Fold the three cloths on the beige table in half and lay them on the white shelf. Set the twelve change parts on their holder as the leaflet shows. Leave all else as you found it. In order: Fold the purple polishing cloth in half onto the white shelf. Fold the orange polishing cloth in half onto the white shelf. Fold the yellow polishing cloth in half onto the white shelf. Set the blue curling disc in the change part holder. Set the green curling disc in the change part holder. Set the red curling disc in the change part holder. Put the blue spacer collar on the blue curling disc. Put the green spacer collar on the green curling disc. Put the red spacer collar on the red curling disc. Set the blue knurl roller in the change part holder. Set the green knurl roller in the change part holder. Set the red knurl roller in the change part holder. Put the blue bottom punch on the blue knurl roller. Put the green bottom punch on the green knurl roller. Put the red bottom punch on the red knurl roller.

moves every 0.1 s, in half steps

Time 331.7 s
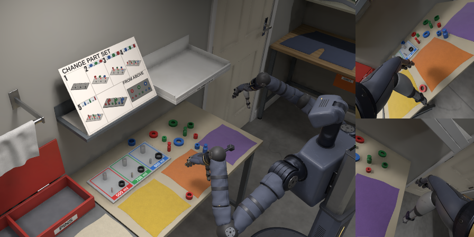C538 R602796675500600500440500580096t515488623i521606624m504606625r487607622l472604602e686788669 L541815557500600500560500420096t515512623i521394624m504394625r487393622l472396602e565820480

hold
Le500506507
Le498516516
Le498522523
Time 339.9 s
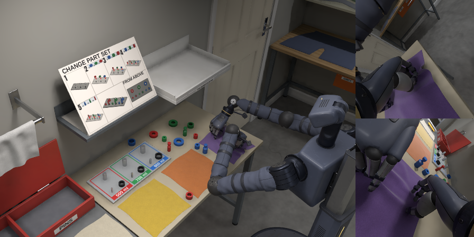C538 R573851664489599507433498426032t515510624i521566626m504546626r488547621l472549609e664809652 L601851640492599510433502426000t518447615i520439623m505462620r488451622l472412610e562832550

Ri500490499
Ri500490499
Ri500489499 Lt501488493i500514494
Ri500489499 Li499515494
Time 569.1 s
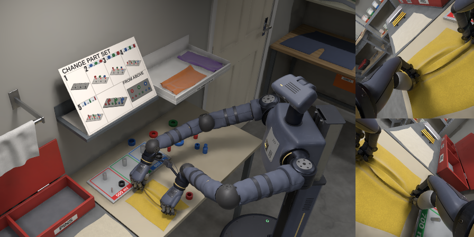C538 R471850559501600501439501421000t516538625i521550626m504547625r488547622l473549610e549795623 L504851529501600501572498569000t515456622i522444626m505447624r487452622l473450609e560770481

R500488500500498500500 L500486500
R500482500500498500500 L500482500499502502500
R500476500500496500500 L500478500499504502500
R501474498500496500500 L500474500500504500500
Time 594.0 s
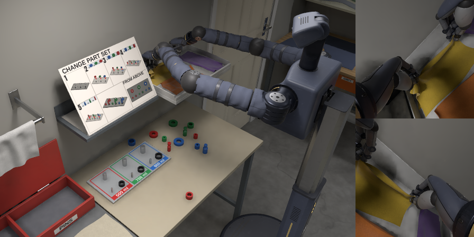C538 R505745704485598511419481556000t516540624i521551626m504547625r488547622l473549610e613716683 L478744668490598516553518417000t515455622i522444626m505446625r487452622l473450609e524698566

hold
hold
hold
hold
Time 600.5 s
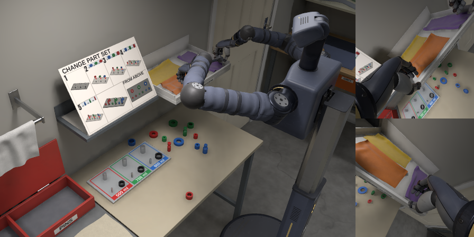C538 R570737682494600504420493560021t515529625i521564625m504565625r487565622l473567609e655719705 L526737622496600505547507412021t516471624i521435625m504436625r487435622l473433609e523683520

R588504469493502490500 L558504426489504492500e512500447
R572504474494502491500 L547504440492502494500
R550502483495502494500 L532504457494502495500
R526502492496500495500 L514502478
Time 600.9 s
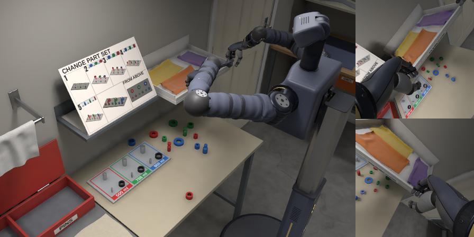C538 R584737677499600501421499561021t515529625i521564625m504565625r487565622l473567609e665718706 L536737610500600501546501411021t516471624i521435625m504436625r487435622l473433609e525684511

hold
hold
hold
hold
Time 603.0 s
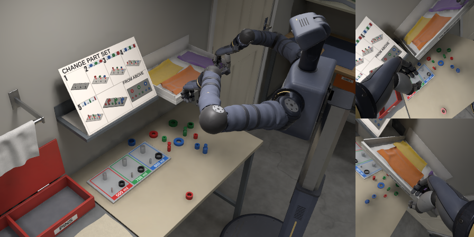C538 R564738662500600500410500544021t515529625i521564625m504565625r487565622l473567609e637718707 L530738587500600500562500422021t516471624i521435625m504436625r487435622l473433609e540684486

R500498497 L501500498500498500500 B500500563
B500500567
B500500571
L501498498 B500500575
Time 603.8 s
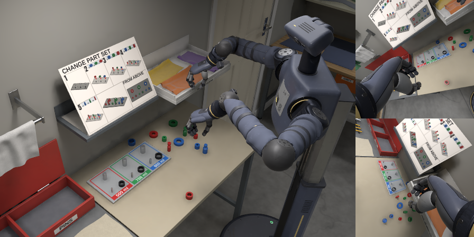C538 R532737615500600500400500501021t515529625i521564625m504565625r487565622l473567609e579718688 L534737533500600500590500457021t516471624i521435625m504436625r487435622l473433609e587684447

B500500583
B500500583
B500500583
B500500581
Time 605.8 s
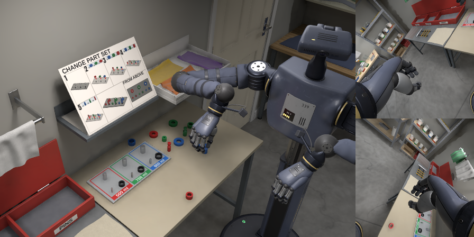C538 R537737513500600500433500426021t515529625i521564625m504565625r487565622l473567609e514718596 L599738459500600500592500538021t516471624i521435625m504436625r487435622l473433609e698684441

B513500499
B523500499
B531500499
L494504491 B539500500
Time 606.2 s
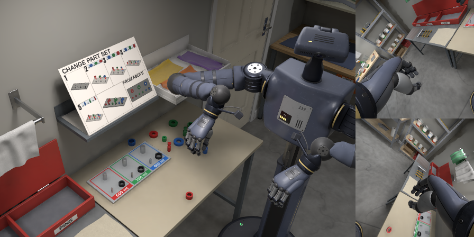C538 R531737508500600500433500426021t515529625i521564625m504565625r487565622l473567609e508718590 L593737454500600500593500538021t516471624i521435625m504436625r487435622l473433609e692684434

B546500500
B553500500
B558500500
R498500499 B562500500
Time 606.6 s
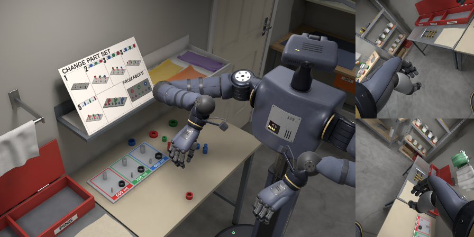C538 R515737490500600500433500426021t515529625i521564625m504565625r487565622l473567609e493718573 L578737436500600500592500538021t516471624i521435625m504436625r487435622l473433609e677684417

B565500500
B566500500
B567500500
B566500500
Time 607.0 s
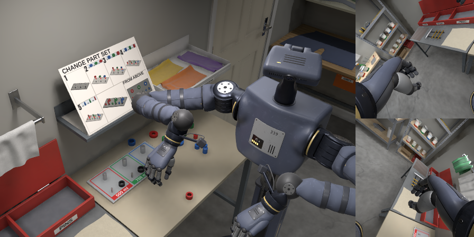C538 R495738469500600500433500426021t515529625i521564625m504565625r487565622l473567609e473718552 L558738414500600500592500538021t516471624i521435625m504436625r487435622l473433609e657684396

B564500500
B561500500
B557500500
B551500500
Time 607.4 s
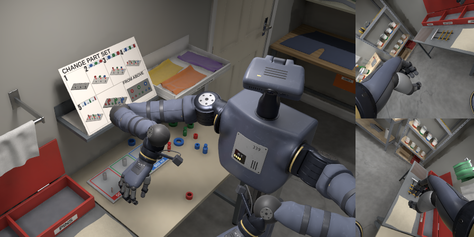C538 R477738448500600500433500426021t515529625i521564625m504565625r487565622l473567609e455718532 L539738394500600500592500538021t516471624i521435625m504436625r487435622l473433609e638684376

B545500500
B538500500
B529500500
B520500500
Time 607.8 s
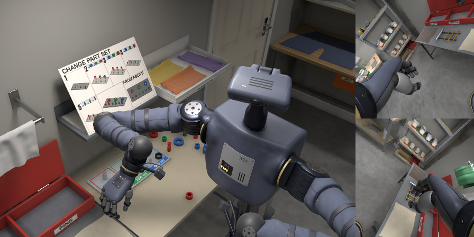C538 R465738435500600501433501426021t515529625i521564625m504565625r487565622l473567609e443718519 L527738381500600500593500538021t516471624i521435625m504436625r487435622l473433609e627684363

B512500500
hold
B500500495
B499500487
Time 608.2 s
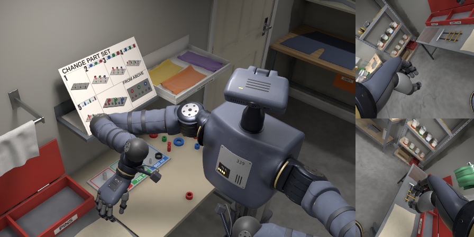C538 R463738434500600500432500426021t515529625i521564625m504565625r487565622l473567609e441718518 L525738380500600500593500538021t516471624i521435625m504436625r487435622l473433609e624684361

B499500478
B500500471
L494500501 B500500464
R496500502 B500500457
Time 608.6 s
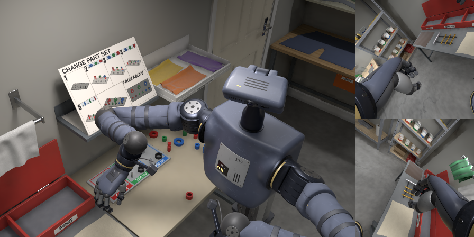C538 R459737444500600500426500432021t515529625i521564625m504565625r487565622l473567609e444718529 L516738385500600500596500530021t516471624i521435625m504436625r487435622l473433609e613684357

B500500451
B500500445
L500500503 B500500439
L499500502 B500500434
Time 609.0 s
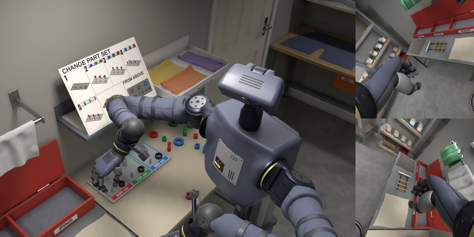C538 R453737464500600500416500446021t515529625i521564625m504565625r487565622l473567609e453718551 L500737396500600500599500513021t516471624i521435625m504436625r487435622l473433609e590684353

R499502502 B500500430
B500500426
B500500423
B500500421
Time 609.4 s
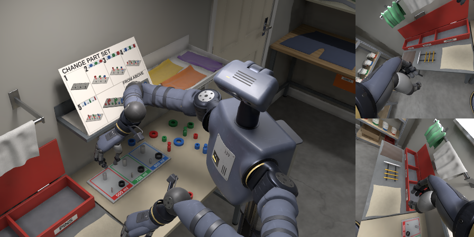C538 R450738493500600500406500466021t515529625i521564625m504565625r487565622l473567609e469718577 L480738416500600500600500491021t516471624i521435625m504436625r487435622l473433609e559684353

B500500419
R502498501500502500500 B500500418
B500500418
B500500418
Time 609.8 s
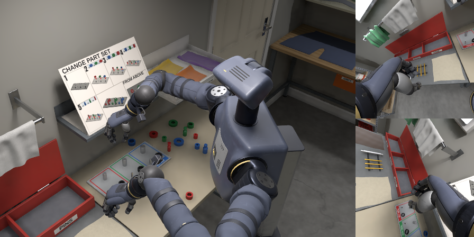C538 R455737524500600500400500491021t515529625i521564625m504565625r487565622l473567609e494718601 L465738442500600500594500466021t516471624i521435625m504436625r487435622l473433609e526684362

B500500419
B500500421
B500500424
B500500427
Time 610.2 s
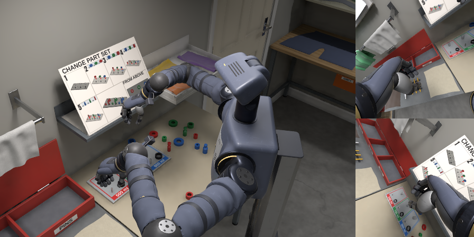C538 R467737552500600500401500515021t515529625i521564625m504565625r487565622l473567609e523718617 L457738470500600500583500445021t516471624i521435625m504436625r487435622l473433609e496684378

B500500431
B500500436
B500500441
B500500447
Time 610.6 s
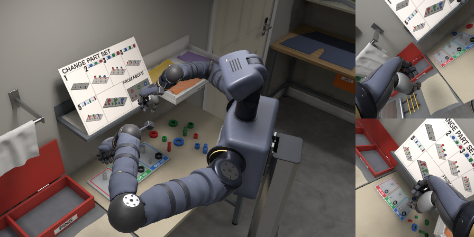C538 R482737573500600500406500535021t515529625i521564625m504565625r487565622l473567609e550718625 L455738494500600500571500429021t516471624i521435625m504436625r487435622l473433609e476684396

R500500497 B500500453
B500500460
L500500497 B500500467
B500500475
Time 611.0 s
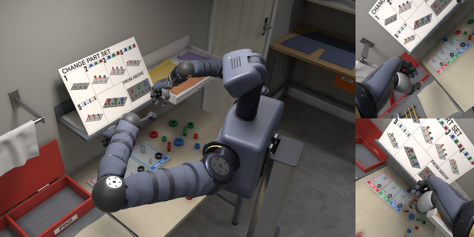C538 R493738584500600500411500546021t515529625i521564625m504565625r487565622l473567609e567718627 L457737510500600500561500421021t516471624i521435625m504436625r487435622l473433609e465684409

R498500499500498500500 B500500482
L500500497 B500500489
R500500497
hold
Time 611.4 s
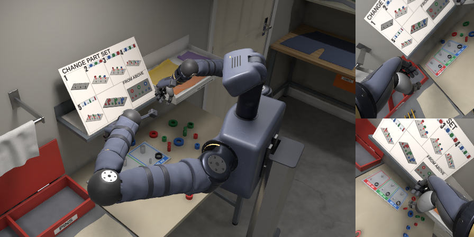C538 R496738587500600500413500549021t515529625i521564625m504565625r487565622l473567609e572718627 L458737514500600500558500418021t516471624i521435625m504436625r487435622l473433609e462684413

hold
hold
hold
hold
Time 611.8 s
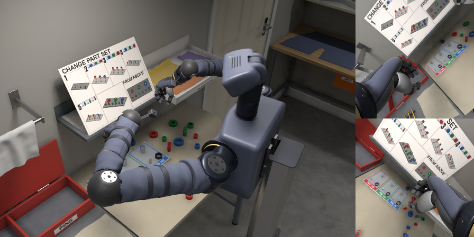C538 R496738587500600500413500549021t515529625i521564625m504565625r487565622l473567609e572718627 L458738514500600500558500419021t516471624i521435625m504436625r487435622l473433609e462684413

hold
R500506500 L500506500
R500514500e500514500 L500514500e500514500
R500522500e500526500 L500522500e500526500
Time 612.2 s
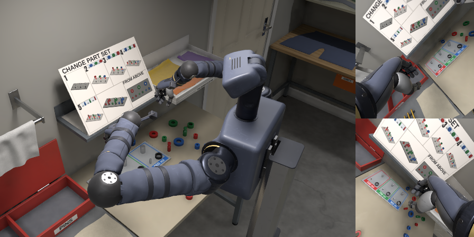C538 R496740587500600500413500549021t515529625i521564625m504565625r487565622l473567609e572719627 L458740514500600500558500419021t516471624i521435625m504436625r487435622l473433609e462686413

R500530500e498532499 L500530500e500532500
R500538500e500536500 L500538500e500536500
R500546500e503542500 L500546500e500542500
R500548500e503544500 L500548500e500544500
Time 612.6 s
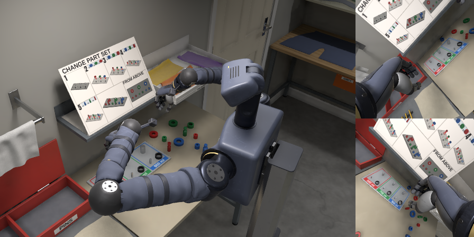C538 R496749587500600500413500549021t515529625i521564625m504565625r487565622l473567609e572728627 L458749514500600500558500419021t516471624i521435625m504436625r487435622l473433609e462694413

R500546500e503544500 L500546500e500544500
R501542498e500542500 L501542498e500542500
R501538498e500540500 L500538500e500540500
R500540500e500540500 L500540500e500540500
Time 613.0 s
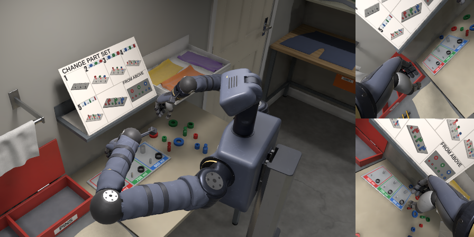C538 R496758587500600500413500549021t515529625i521564625m504565625r487565622l473567609e573737627 L458758514500600500558500419021t516471624i521435625m504436625r487435622l473433609e462703413

R500542500e500540500 L500542500e500540500
R500538500e500540500 L500538500e500540500
R500536500e500538500 L500536500e500538500
R500536500e500538500 L501536498e500538500
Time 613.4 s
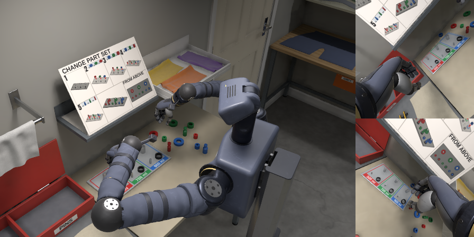C538 R496767587500600500413500549021t515529625i521564625m504565625r487565622l473567609e573746627 L457767514500600500558500419021t516471624i521435625m504436625r487435622l473433609e461712413

R500536500e500536500 L501536498e500536500
R501534498e500534500 L500534500e500534500
R500534500e500534500 L500534500e500534500
R500536500e502536501 L502536501e500534500
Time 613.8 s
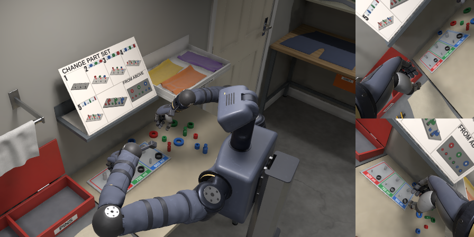C538 R496775587500600500413500549021t515529625i521564625m504565625r487565622l473567609e573754627 L458775514500600500558500419021t516471624i521435625m504436625r487435622l473433609e461720413

R500538500e502538501 L502538501e500536500
R502536501e500538500 L500536500e500538500
R500536500e500536500 L500534500e501538498
R500538500e500538500 L500538500e500540500
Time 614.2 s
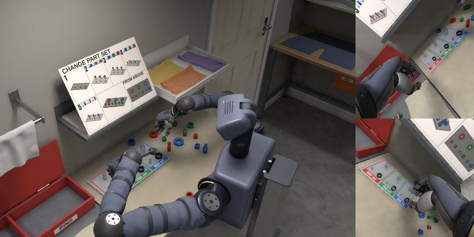C538 R496783587500600500413500549021t515529625i521564625m504565625r487565622l473567609e573762627 L458783514500600500558500419021t516471624i521435625m504436625r487435622l473433609e462728413

R500540500e500540500 L500542500e500540500
R500542500e500542500 L500542500e500540500
R500540500e500542500 L500538500e500540500
R501538498e500538500 L500536500e500540500
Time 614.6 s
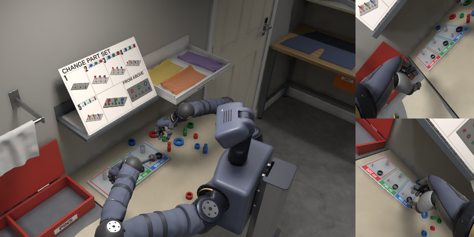C538 R496792587500600500413500549021t515529625i521564625m504565625r487565622l473567609e573771627 L458792514500600500558500419021t516471624i521435625m504436625r487435622l473433609e461737413

R501538498e500538500 L501538498e501540498
R500540500e500540500 L501542498e501540498
R500542500e500542500 L500542500e500542500
R500542500e500542500 L500542500e500542500
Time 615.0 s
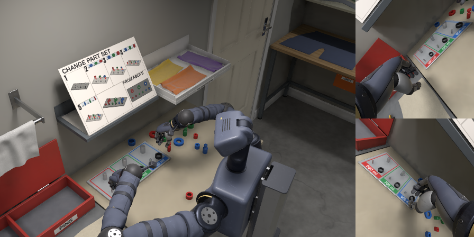C538 R496801587500600500413500549021t515529625i521564625m504565625r487565622l473567609e573780627 L458801514500600500558500419021t516471624i521435625m504436625r487435622l473433609e462746413

R500538500e500540500 L500538500e500540500
R500530500e497536500 L500530500e500536500
R500520500e497528500 L500520500e503528500
R500512500e497516500 L500512500
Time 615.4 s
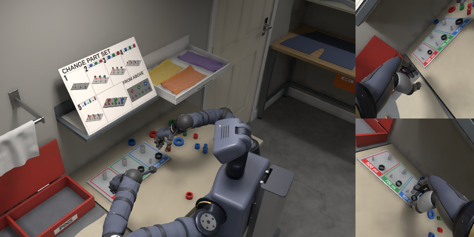C538 R496807587500600500413500549021t515529625i521564625m504565625r487565622l473567609e572787627 L458807514500600500558500419021t516471624i521435625m504436625r487435622l473433609e462754413

hold
hold
hold
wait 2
Rt500498500i500503501m500501500
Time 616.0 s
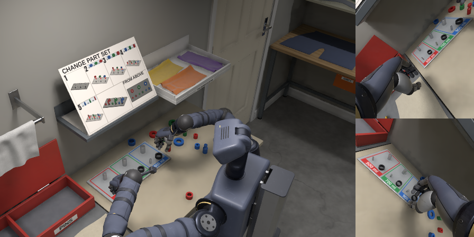C538 R496808587500600500413500549021t515529625i521565625m504565625r487565622l473567609e572788627 L458807514500600500558500419021t516471624i521435625m504436625r487435622l473433609e462754413

Rt499488502i501515503m500509502r501493496l500497500
Rt499473502i502528502m501523503r502480481l504484493
Rt500466499i502530499m502533501r502474459l507473476
Rt501472496i502525496m502530498r501485457l506476459
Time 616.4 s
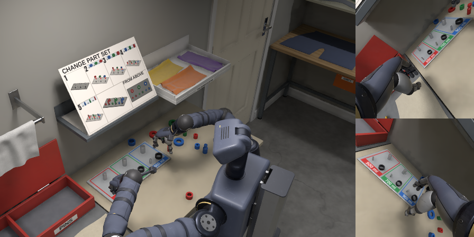C538 R496808587500600500413500549071t514504627i523592628m505587628r489543600l477549599e572788627 L458807514500600500558500419021t516471624i521435625m504436625r487435622l473433609e462754413

Rm501519497r501498468l502490464
Rr501501488l500499477
Rr500499496l500501494
Rr500500498l500500498
Rr500501497l500500498
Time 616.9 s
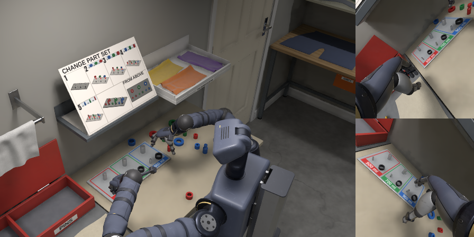C538 R496808587500600500413500549096t515488623i524605624m506606625r490539568l479539562e572788627 L458807514500600500558500419021t516471624i521435625m504436625r487435622l473433609e462754413

Rl500500498
hold
Rl500500499
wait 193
R508504516500502500500t500509501i500496501m500496500
R516508532t500510501i500488501m500488500
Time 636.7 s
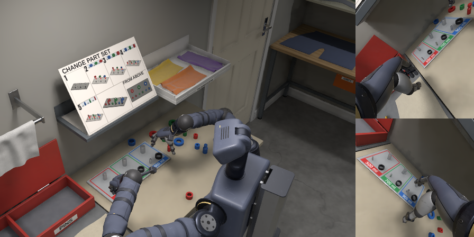C538 R497808588500600500413500549096t515490623i524604625m506605625r490540566l478539560e574788628 L457808514500600500558500419021t516471624i521435625m504436625r487435622l473433609e462754413

R522510541500502500500t500509501i500487501m500488500
R524512548500504500500t500507500i500496499m500495500
R527518560500506500500i500497499m500496500
R532526574500506500500t500510501i500497500m500495500r500500499
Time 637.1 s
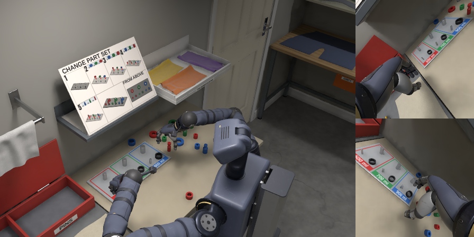C538 R502811599500600500415500552077t515502624i524593625m506594625r490540566l478539560e587788629 L458808514500600500558500419021t516471624i521435625m504436625r487435622l473433609e462754413

R533530582500508500500t500501500i500498500m500497500r500500499
R535530584500508500500r499500500
R530532583499508502500r500500501
R529534582499508502500
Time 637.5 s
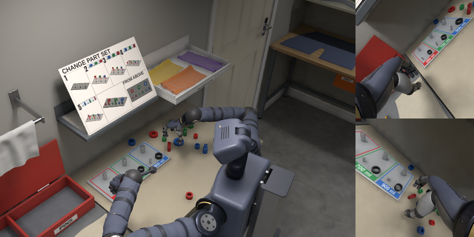C538 R509818617500600499418501557073t515503624i524591625m506591625r490540566l478539560e605785628 L458807514500600500558500419021t516471624i521435625m504436625r487435622l473433609e462754413

R529536582502506501500
R526538582502506501500
R523538582500508500500
R522536581500508500500
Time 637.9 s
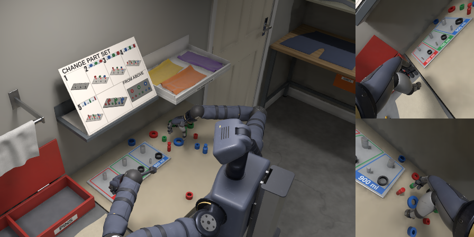C538 R515826635500600499421500561074t515503624i524591625m506591625r490540566l478539560e615782625 L458807514500600500558500419021t516471624i521435625m504436625r487435622l473433609e462754413

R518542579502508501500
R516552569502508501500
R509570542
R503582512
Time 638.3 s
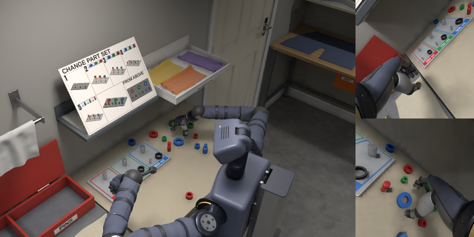C538 R518838650500600500424500565074t515503624i524591625m506591625r490540566l478539560e617783625 L458807514500600500558500419021t516471624i521435625m504436625r487435622l473433609e462754413

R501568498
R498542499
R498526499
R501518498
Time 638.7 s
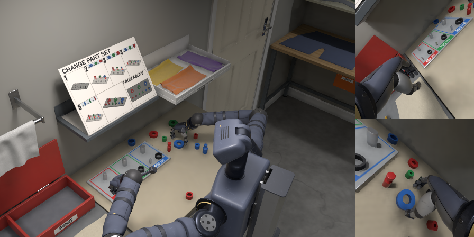C538 R518849650500600500424500565074t515502624i524591625m506591625r490540566l478539560e616786625 L458808514500600500558500419021t516471624i521435625m504436625r487435622l473433609e462754413

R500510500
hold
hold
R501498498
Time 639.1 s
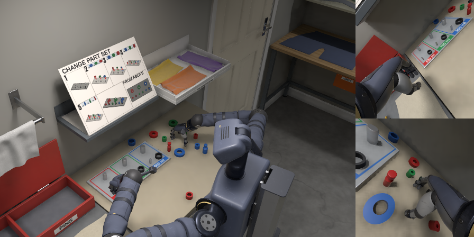C538 R518851650500600500424500565074t515502624i524591625m506591625r490540566l478539560e615786625 L458808514500600500558500419021t516471624i521435625m504436625r487435622l473433609e462754413

hold
R500498500
R500482500
R500458500500502500500
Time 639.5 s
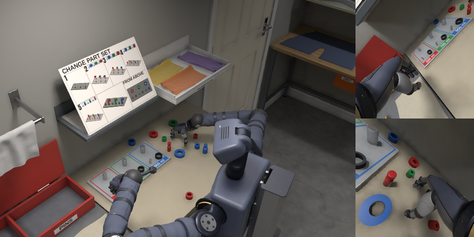C538 R518849650500600500424500565074t515502624i524591625m506591625r490540566l478539560e616785625 L458808514500600500558500419021t516471624i521435625m504436625r487435622l473433609e462754413

R501456486500510500500
R501472466498522499500
R500486453500528500500e488502503
R502494444501528498500e486502505
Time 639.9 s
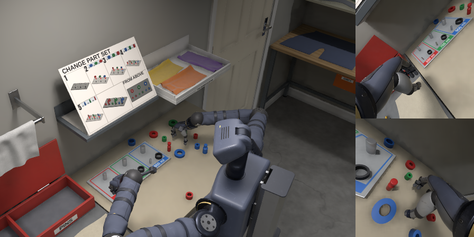C538 R518842643500600500434500575074t515502624i524591625m506591625r490540566l478539560e616784625 L458807514500600500558500419021t516471624i521435625m504436625r487435622l473433609e462754413

R503496440501526498500
R501500438500528500500
R501510448498526499500
R502522461498524499500
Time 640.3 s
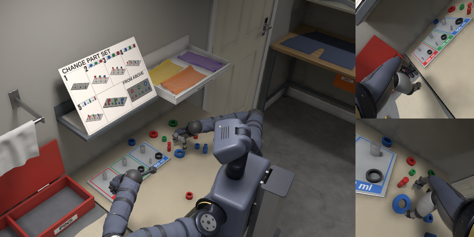C538 R519843631500600500450500587074t515502624i524591625m506591625r490540566l478539560e611788626 L458808514500600500558500419021t516471624i521435625m504436625r487435622l473433609e462754413

R500526477500516500500
R500522490
R501518498
R500516500
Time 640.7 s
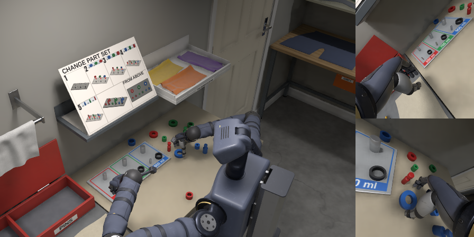C538 R519848628500600500457500590074t515502624i524591625m506591625r490540566l478539560e608791626 L458808514500600500558500419021t516471624i521435625m504436625r487435622l473433609e462754413

R500514500
R500512500
R500508500
R500504500
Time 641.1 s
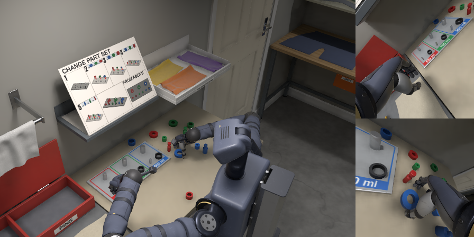C538 R519850628500600500457500590074t515502624i524591625m506591625r490540566l478539560e608792626 L458808514500600500558500419021t516471624i521435625m504436625r487435622l473433609e462754413

hold
hold
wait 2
R502500491t500506500i500494500m500495500
R502500484
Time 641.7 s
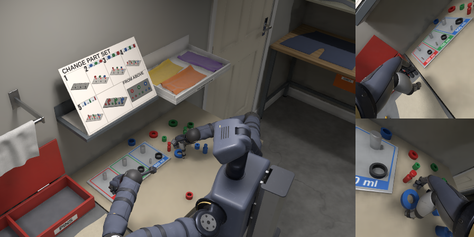C538 R519850627500600500457500590071t515504624i524590625m506590625r490540566l478539560e608792626 L458808514500600500558500419021t516471624i521435625m504436625r487435622l473433609e462754413

R500502487t500506500i500494500m500495500
Rt500506500i500494500m500495500
Ri500494500m500495500
Rt499505500i500495500m500495500
